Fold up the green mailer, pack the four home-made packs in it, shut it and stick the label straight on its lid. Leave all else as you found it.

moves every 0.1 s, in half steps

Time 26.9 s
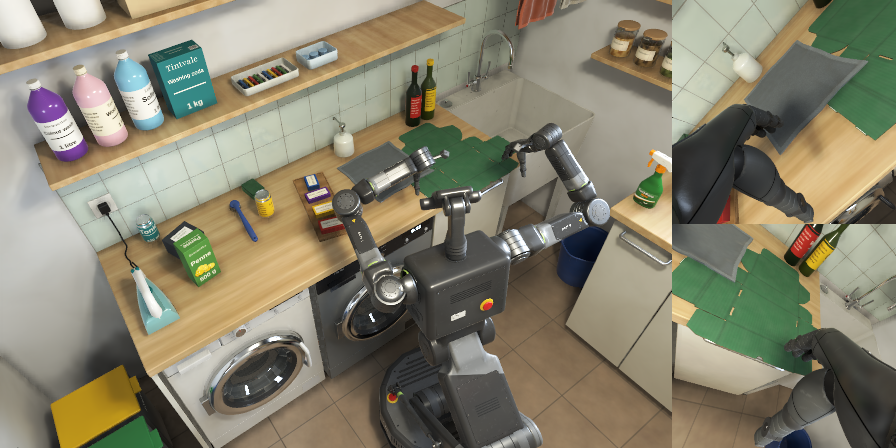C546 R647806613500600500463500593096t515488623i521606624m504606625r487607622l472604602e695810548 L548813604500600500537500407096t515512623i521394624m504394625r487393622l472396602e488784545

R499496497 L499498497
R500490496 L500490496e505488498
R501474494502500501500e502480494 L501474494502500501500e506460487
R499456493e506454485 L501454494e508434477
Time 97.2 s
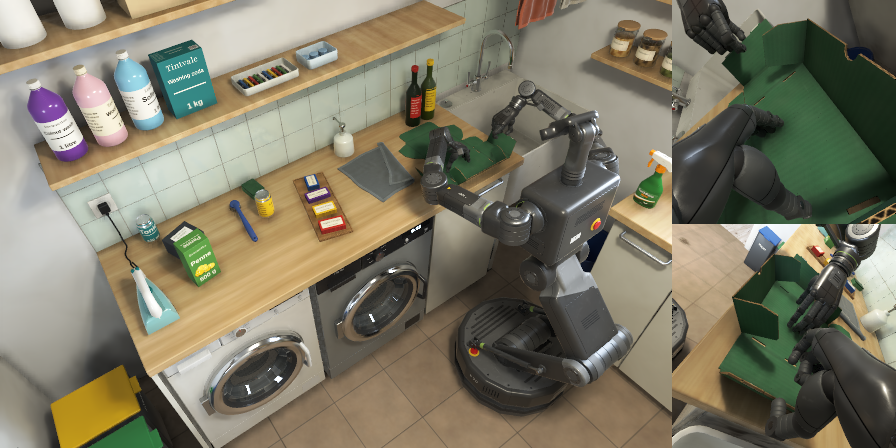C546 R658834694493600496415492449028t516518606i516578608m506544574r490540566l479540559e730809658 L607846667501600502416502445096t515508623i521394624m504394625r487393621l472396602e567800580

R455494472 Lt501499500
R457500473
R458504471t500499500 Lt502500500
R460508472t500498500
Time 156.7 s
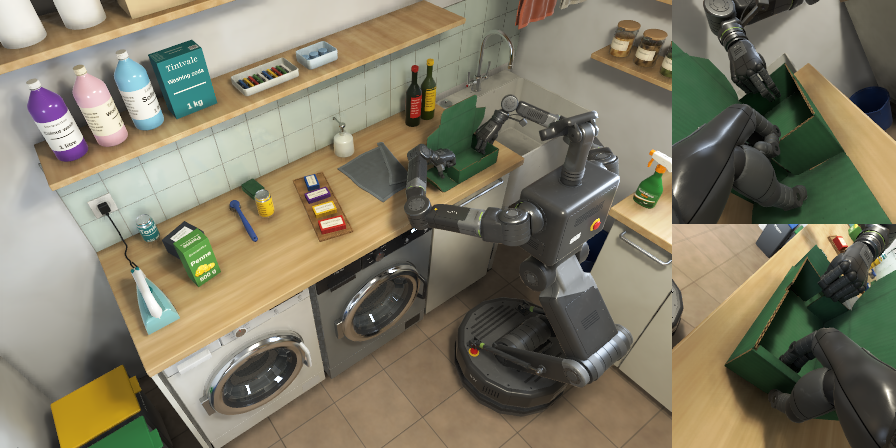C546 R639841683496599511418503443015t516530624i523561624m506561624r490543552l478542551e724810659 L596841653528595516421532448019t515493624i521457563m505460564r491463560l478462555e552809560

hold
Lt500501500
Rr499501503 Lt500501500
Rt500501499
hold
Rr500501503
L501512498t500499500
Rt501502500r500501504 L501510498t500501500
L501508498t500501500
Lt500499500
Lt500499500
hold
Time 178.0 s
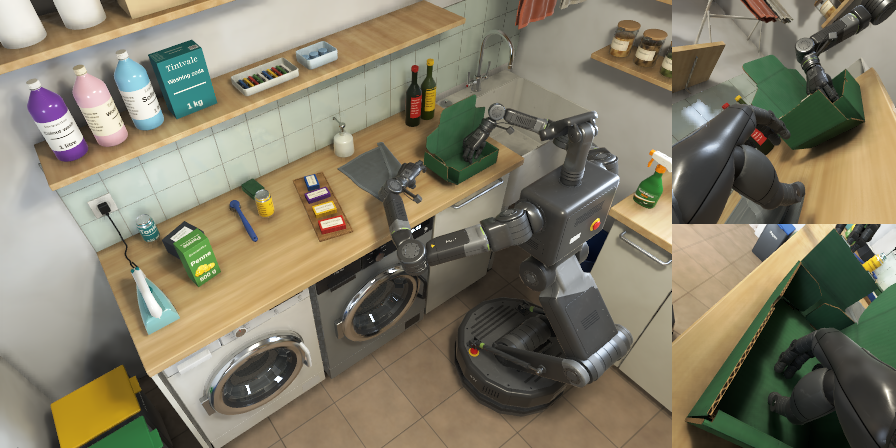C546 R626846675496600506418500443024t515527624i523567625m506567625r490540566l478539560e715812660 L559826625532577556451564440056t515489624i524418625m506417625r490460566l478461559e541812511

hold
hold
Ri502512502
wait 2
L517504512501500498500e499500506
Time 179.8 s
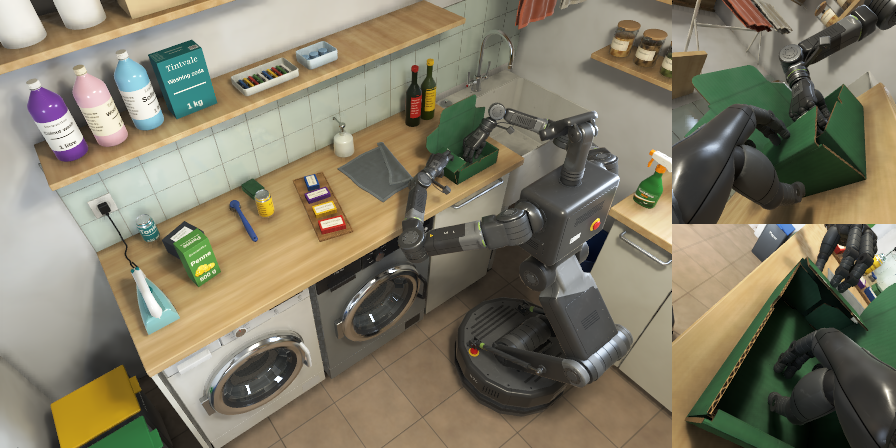C546 R626846675496600506418500443024t515527624i523566626m506567625r490540566l478539560e715812660 L591831648536570561454571446057t515489624i523418625m506417625r490460566l478461559e545820531

L535484526487500510500
Ri502512501 L531488524484500511500e487428545
L527490523483504514500e492424549
L522496520480508515500t501499500
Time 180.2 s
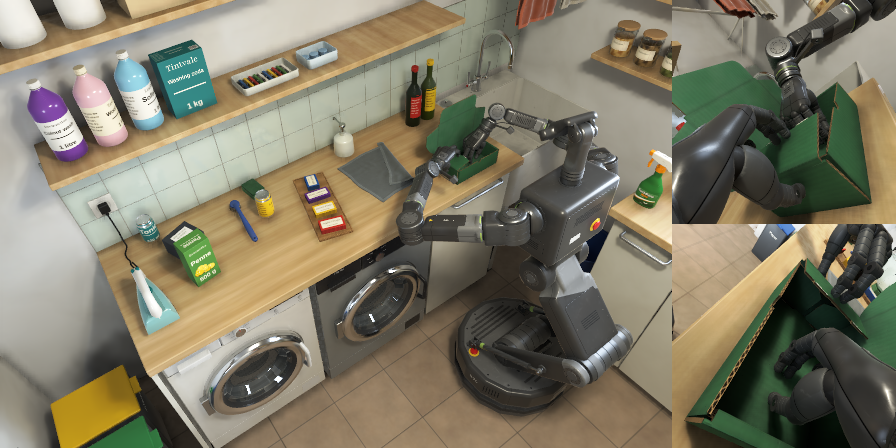C546 R626846676496600506418500443025t515527624i524567625m506567625r490540566l478539560e714812660 L597829652531579552447560440059t514491624i524417625m506417625r490460566l478461559e542807540

L516502518479514519500t501498500
L511506514478520521500t501497500
L508510512478522521500t500496500i499501500
L509512510478524521500
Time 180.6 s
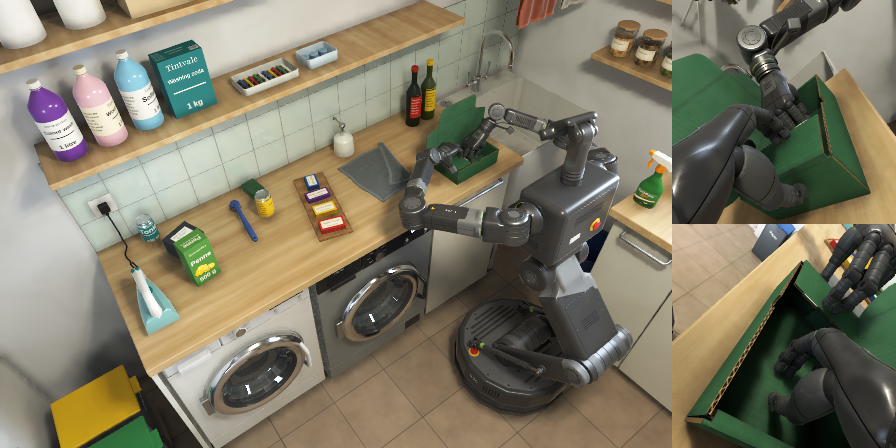C546 R626846676496600506418500443025t515527624i524567625m506567625r490540566l478539560e714812660 L599831654525590535433542440059t516491624i524418625m506417625r490460566l478461559e545799550

L510514511479524524500t499494500i499502500m500502500
L509510508483520519500t499491500i500504500m500504499r500500498l501500498
Li500503500r500500497
L504504502l501500497
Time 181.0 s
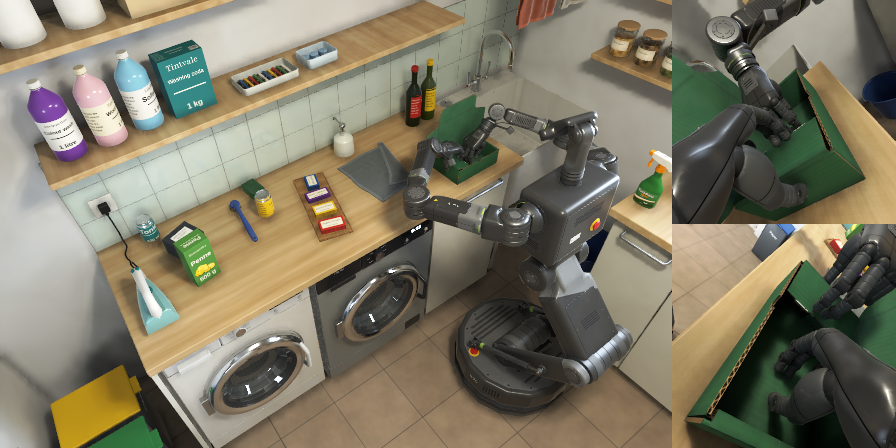C546 R626846676496600506418500443025t515527624i524567625m506567625r490540566l478539560e714812660 L600833655518595524423529444056t517491624i523420625m506420625r490460564l479461558e548795558

Lr500500497
Ri501513502 Lt498493500i501500500m500500501r500500497l500500498
Lt498491499l500499498
Lt498491500r500499499l500499499
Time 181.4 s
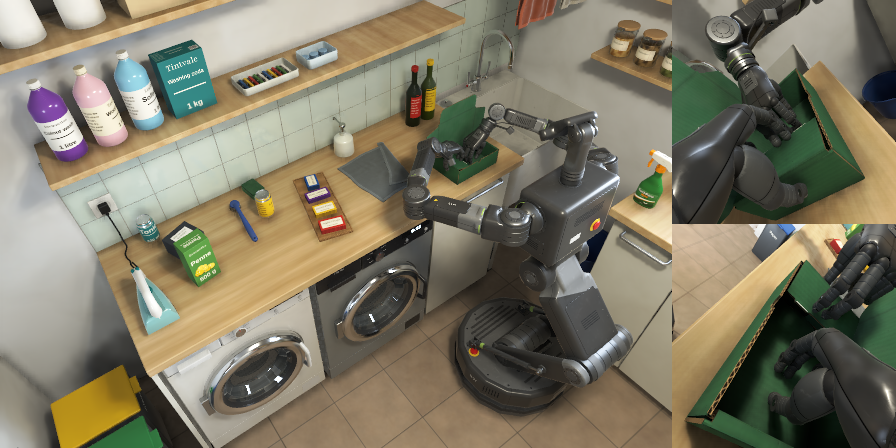C546 R626846675496600506418500443025t515527624i523567625m506567625r490540566l478539560e715812660 L600833655518595524422529444055t517491624i524420625m506421625r490460561l479460555e548795558

L502504501i499501500r500499500l500500501
L500504500r500500501
Lt497492500m500501499
L500504500i500501500r500500501l500500501
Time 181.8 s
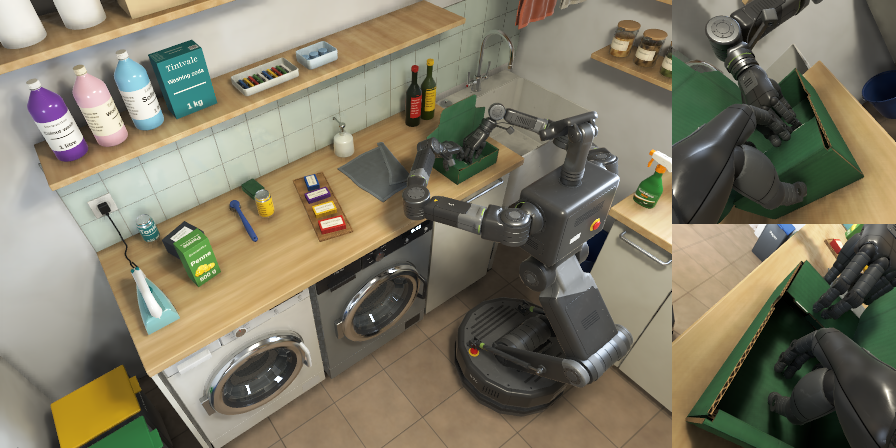C546 R626846675496600506418500443025t515527624i523567625m506567625r490540566l478539560e715812660 L599833655518595524422529444054t516490625i523420625m506420625r490459562l479460556e548795558

L500506500
L500506500
Ri502512502 L500506500
L499504497i500502500
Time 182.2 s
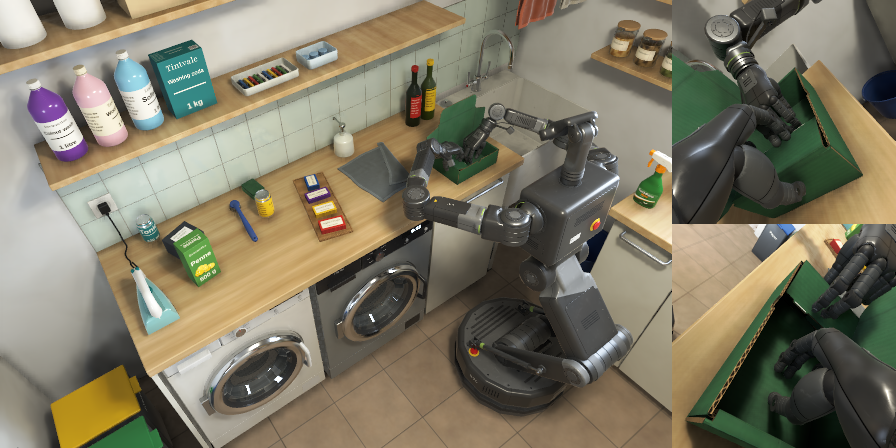C546 R626846675496600506418500443025t515527624i523567625m506567625r490540566l478539560e715812660 L599833654518595524422529444053t515488625i523420625m506421624r490459562l478460556e548796558

L499504497
Ri502512502 L498504499t499495500
L498504499t500493499i500505499m500503500
L498504499e499498497
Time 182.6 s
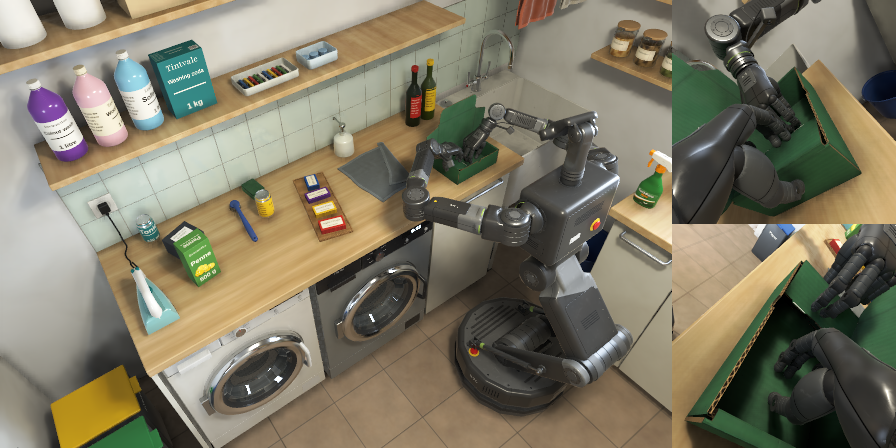C546 R626846676496600506418500443025t515527624i524567625m506567625r490540566l478539560e715812660 L598834654518595524422529444049t515486624i523422625m506422624r490459562l478460556e548796557

L497504497i500504500
Lm500502500
L499504497t500494500i500504500m500503500
Lt500494500i500505500m500503500
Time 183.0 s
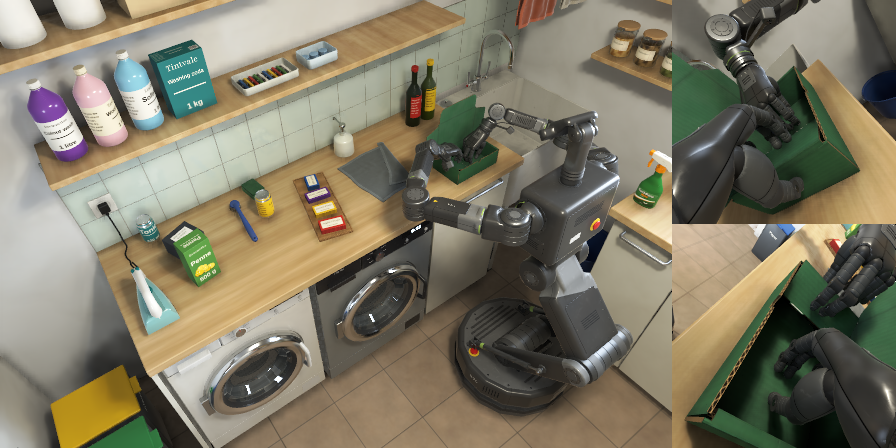C546 R626846676496600506418500443025t515527624i524567625m506567625r490540566l478539560e715812660 L598834654518595524422529444044t515484624i524424625m506424625r490459562l478460556e548796557

L499504497t500494500m500503500
L497504497
hold
L499504497t500494499i500505499m500503499
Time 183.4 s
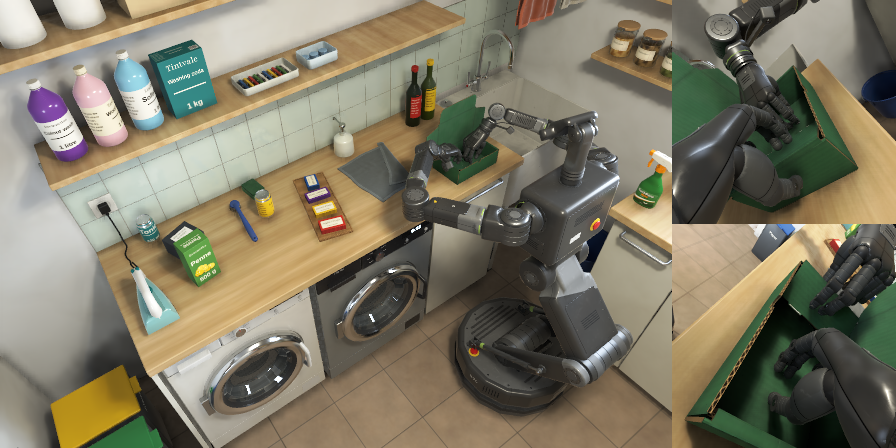C546 R626846676496600506418500443025t515527624i524567625m506567625r490540566l478539560e715812660 L598834653518595524422529444040t515481624i524426625m506426625r490459562l478460556e547796556

L497504497
Lm500503500
Lt501495500
L496502498i499504500m500502500
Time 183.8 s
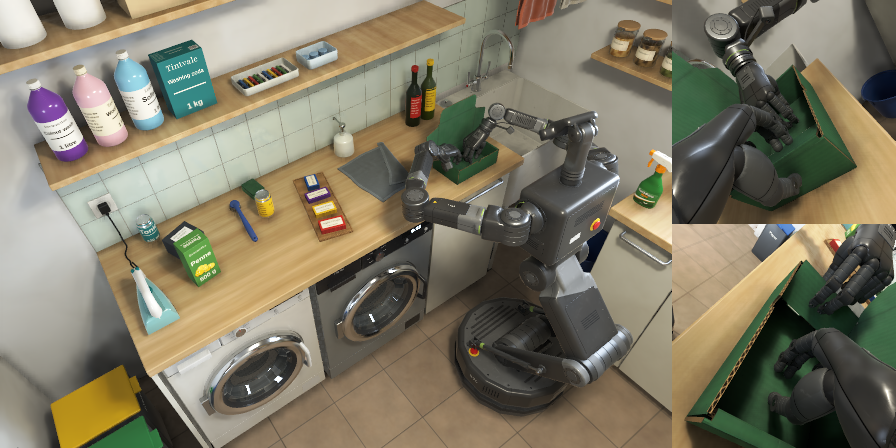C546 R626846676496600506418500443025t515527624i524567625m506567625r490540566l478539560e715812660 L597835653518595524422529444036t515479624i524428625m506428625r490459562l478460556e547796556

Lt501495500m500503500
L497504497t501495500i499504500
Ri501511502 L497504497t501495499i500505499m500503499
Lt501495499i500505499m500504499
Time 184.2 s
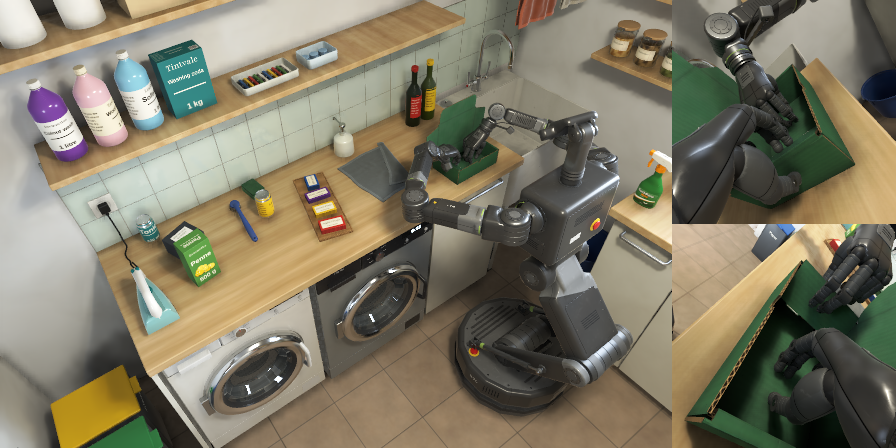C546 R626846676496600506418500443025t515527624i524567625m506567625r490540566l478539560e715812660 L597835653518595524422529444032t515477624i524430625m506430624r490459562l478460556e547797556

Lt501495499
Lt501495500
Lt501493499i499504499
Lt502492499i499505499m500503499
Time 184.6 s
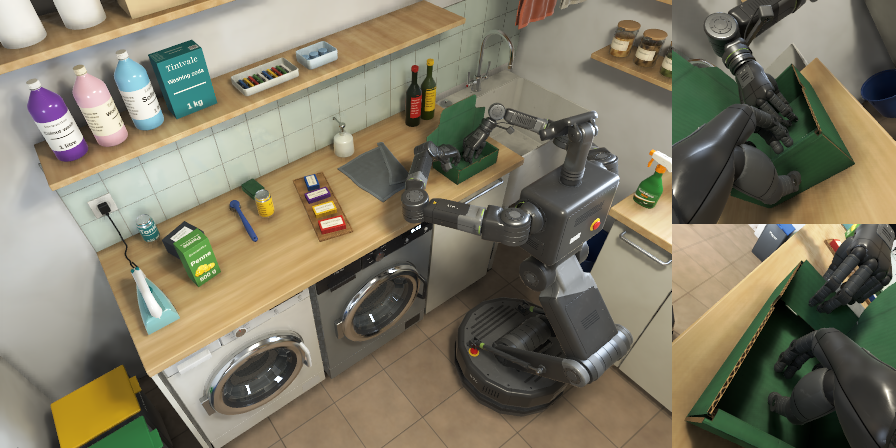C546 R626846676496600506418500443025t515527624i524567625m506567625r490540566l478539560e715812660 L596835653518595524422529444029t515476624i523432625m506432624r490459562l478460556e547797555

L502500501t502491499m500504499l500500499
L507496505t502490498i500506499m500504499r500500499
Lt502489498i500506499m500505499
Lt502486497
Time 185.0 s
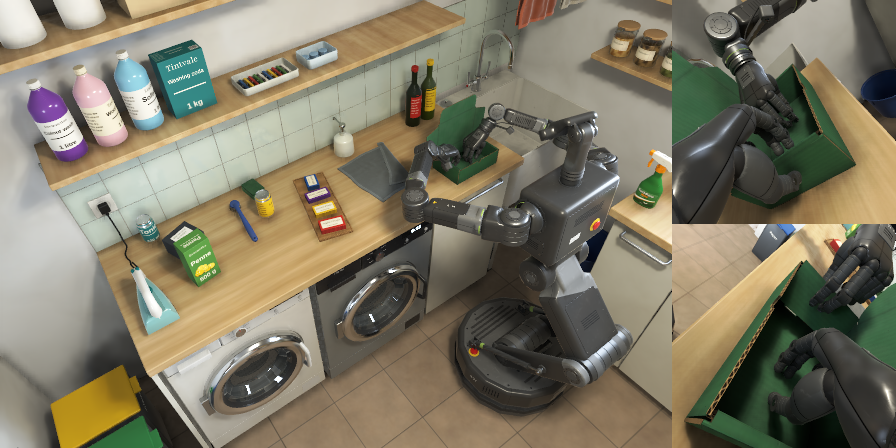C546 R625846675496600506418500443024t515527624i524566625m506567625r490540566l478539560e714812660 L597835653518595524422529444026t516476624i523435625m506435624r490459561l478460556e547796556

L504498502t502484496
Lt502483496i499504499r499500499l501499499
Ri502512502 L502500501t502482496i499504499m500503499
Lt502482496i499505499r500499499
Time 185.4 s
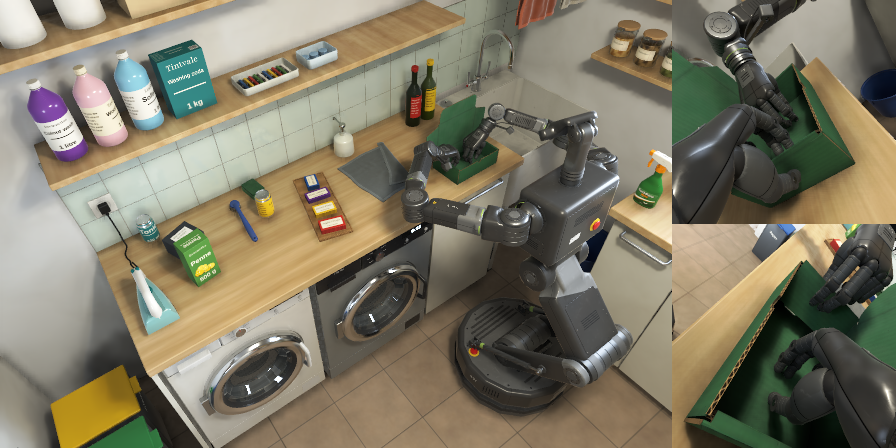C546 R625846675496600506418500443024t515527624i524566625m506567625r490540566l478539560e714812660 L596835653518595524422529444022t516474624i523436624m506436624r490459561l479460555e547797556

Lt502482495m500504498r500499499l500500499
Ri502513502 L504498502t501482494i500505498m500504498
L504500502t501481494i500505498r500500499
L504498502t501481494i500505498m500504499r500500499
